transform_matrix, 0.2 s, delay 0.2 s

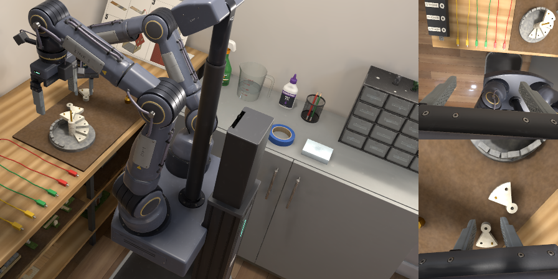R 529 -169 937, 0 0 -100, 76 65 0, 42. L 303 218 1246, 0 0 -100, 0 -100 0, 110. Base. Camera -359 936 1983, 24 -71 -66, -89 -43 14
right matrix: -0.647 0.763 -0.002 0.529 0.763 0.647 0.003 -0.169 0.004 0.000 -1.000 0.937; gripper: 0.042
left matrix: 1.000 -0.001 -0.001 0.303 -0.001 -1.000 0.000 0.218 -0.001 0.000 -1.000 1.246; gripper: 0.110
base: 0.000 0.000 0.000

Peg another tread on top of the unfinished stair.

right matrix: -0.605 0.796 0.000 0.546 0.796 0.605 0.006 -0.205 0.004 0.004 -1.000 0.916
left matrix: 1.000 -0.001 0.000 0.303 -0.001 -1.000 0.000 0.218 0.000 0.000 -1.000 1.246
